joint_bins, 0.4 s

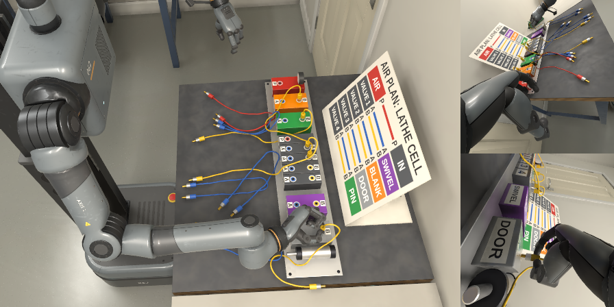R joints 6 29 -2 87 94 -27 -126, 670 -314 83, 89 -13 -43, 28 91 30, 2, tips 17 31 108, 25 54 110, 6 45 63, -14 43 56. L joints 29 104 -57 120 122 -29 -53, 439 355 124, 1 1 -100, -57 82 0, 39, tips 17 -8 116, 27 -84 117, 6 -44 75, -13 -40 66. Torso joints 723. Base. Camera 452 -737 1137, -2 54 -84, 100 -4 -5

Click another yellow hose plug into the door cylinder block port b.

132 116 144 109 152 112 98 0 129 131 126 128 125 125 128 128 128 128 128 128 129 127 128 128 125 127 131 106 128 128 128 128 128 128 128 128 128 128 128 128 128 128 128 128
